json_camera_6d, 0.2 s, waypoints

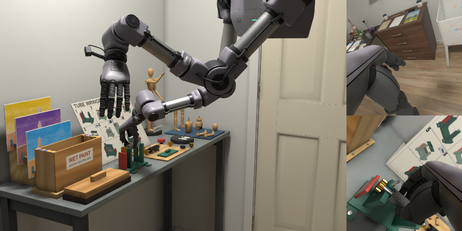R -179 126 1911, 15 93 33, -87 -3 49, 18, tips 15 31 124, 22 64 125, 5 64 125, -12 42 56, -28 39 51. L -187 -18 1245, -12 98 18, -16 -20 97, 96, tips 15 12 123, 26 -105 124, 5 -106 125, -16 -106 122, -40 -102 103. Base. Camera 601, 0 -98 -20
{"right": {"position": [-0.179, 0.126, 1.911], "rotation": [-0.467, 0.356, -0.809, -0.872, -0.033, 0.489], "gripper": 0.018, "thumb": [0.015, 0.031, 0.124], "index": [0.022, 0.064, 0.125], "middle": [0.005, 0.064, 0.125], "ring": [-0.012, 0.042, 0.056], "little": [-0.028, 0.039, 0.051]}, "left": {"position": [-0.187, -0.018, 1.245], "rotation": [-0.980, -0.089, -0.176, -0.157, -0.196, 0.968], "gripper": 0.096, "thumb": [0.015, 0.012, 0.123], "index": [0.026, -0.105, 0.124], "middle": [0.005, -0.106, 0.125], "ring": [-0.016, -0.106, 0.122], "little": [-0.040, -0.102, 0.103]}, "base": [0.000, 0.000, 0.000]}

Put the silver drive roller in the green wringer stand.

{"right": {"position": [-0.178, 0.151, 1.915], "rotation": [-0.467, 0.356, -0.809, -0.872, -0.034, 0.488], "gripper": 0.003, "thumb": [0.017, 0.051, 0.117], "index": [0.021, 0.055, 0.122], "middle": [0.005, 0.054, 0.121], "ring": [-0.012, 0.042, 0.056], "little": [-0.027, 0.039, 0.051]}, "left": {"position": [-0.187, -0.018, 1.246], "rotation": [-0.980, -0.089, -0.176, -0.156, -0.197, 0.968], "gripper": 0.096, "thumb": [0.015, 0.012, 0.123], "index": [0.026, -0.105, 0.124], "middle": [0.005, -0.106, 0.125], "ring": [-0.016, -0.106, 0.122], "little": [-0.040, -0.102, 0.103]}, "base": [0.000, 0.000, 0.000]}
